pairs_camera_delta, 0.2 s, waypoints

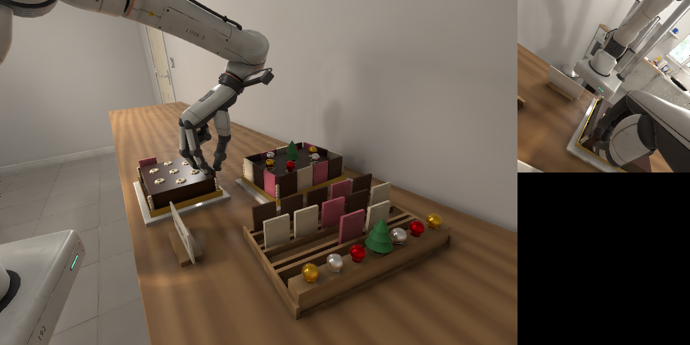R -122 -19 638, 3 92 38, -89 20 -42, 9, tips 22 50 177, 34 79 179, 9 81 178, -15 61 79, -31 59 72. Camera 1121, -6 -91 -41

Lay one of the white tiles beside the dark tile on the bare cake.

position x=+7 y=-21 z=-16 rotation rx=+0.1 ry=+0.1 rz=+0.0 grip=+12 thumb thumb_x=+0 thumb_y=-4 thumb_z=+0 index index_x=-1 index_y=+8 index_z=-1 middle middle_x=+0 middle_y=+6 middle_z=+0 ring ring_x=+0 ring_y=-3 ring_z=+8 little little_x=+1 little_y=-3 little_z=+7
